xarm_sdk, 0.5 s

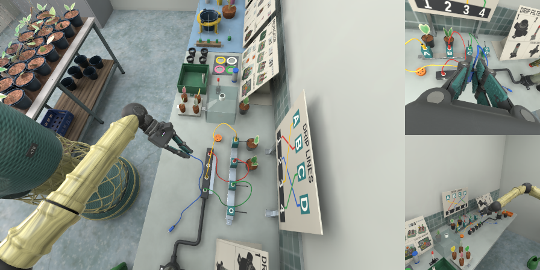R 863 23 252, 72 -33 -62, -41 -91 0, 11. Base. Camera 990 -211 913, -9 43 -90, 99 8 -6
arm.set_servo_cartesian([862.9, 22.9, 252.0, 179.7, -52.0, -24.2])
arm.set_gripper_position(82)
base.move(0.0, 0.0, 0.0)

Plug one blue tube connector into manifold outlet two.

arm.set_servo_cartesian([894.4, 35.3, 208.3, 180.1, -72.4, -10.7])
arm.set_gripper_position(0)
base.move(-0.1, 0.0, 0.0)
